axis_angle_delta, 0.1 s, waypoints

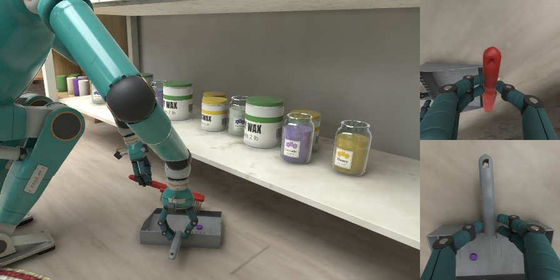R 365 -403 60, -5 -4 -100, -65 76 1, 26, tips 0 -22 146, 12 21 147, -12 21 146. L 442 -142 115, 17 -23 -96, 76 65 -2, 16, tips 0 17 145, 12 -16 146, -12 -17 147. Camera -159 -1048 628, 67 67 -32, 71 -71 2

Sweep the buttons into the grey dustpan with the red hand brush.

right position: 0.0 0.0 0.0; rotation: 0.23 0.03 0.97 0.5; gripper: 2.6; thumb: 0.0 0.0 0.0; index: 0.0 0.0 0.0; middle: 0.0 0.0 0.0
left position: 5.3 4.6 -0.2; rotation: 0.78 0.63 0.00 2.7; gripper: 0.1; thumb: 0.0 -2.2 -1.0; index: 0.0 1.6 -0.6; middle: 0.0 1.9 -0.8
